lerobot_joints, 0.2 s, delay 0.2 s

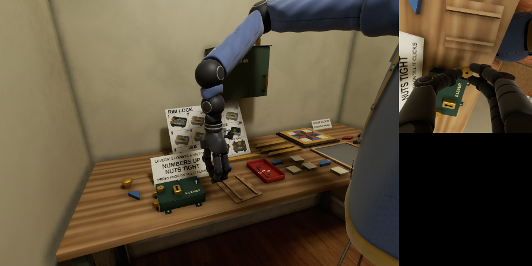R joints 101 24 -121 124 -63 -7 25, 566 -59 90, 1 0 -100, -95 32 -1, 11, tips 0 -18 175, 15 17 177, -15 14 177. Torso joints 724. Base. Camera 160 427 484, 66 -68 -34, -73 -68 -5
{"j1.pos": 100.8, "j2.pos": 23.6, "j3.pos": -120.8, "j4.pos": 124.0, "j5.pos": -62.9, "j6.pos": -6.6, "j7.pos": 25.0, "grip.pos": 7, "thumb_x.pos": 0.0, "thumb_y.pos": -17.7, "thumb_z.pos": 175.2, "index_x.pos": 15.2, "index_y.pos": 17.0, "index_z.pos": 177.4, "middle_x.pos": -15.2, "middle_y.pos": 14.5, "middle_z.pos": 177.4, "t1.pos": 724.1, "forward.pos": 0.0, "left.pos": 0.0, "turn_left.pos": 0.0}

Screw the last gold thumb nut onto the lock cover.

{"j1.pos": 105.2, "j2.pos": 22.2, "j3.pos": -122.9, "j4.pos": 122.9, "j5.pos": -60.5, "j6.pos": -2.3, "j7.pos": -18.1, "grip.pos": 0, "thumb_x.pos": 0.0, "thumb_y.pos": 2.9, "thumb_z.pos": 166.1, "index_x.pos": 15.2, "index_y.pos": 0.4, "index_z.pos": 170.9, "middle_x.pos": -15.2, "middle_y.pos": -1.8, "middle_z.pos": 170.1, "t1.pos": 721.8, "forward.pos": 0.0, "left.pos": 0.0, "turn_left.pos": 0.0}
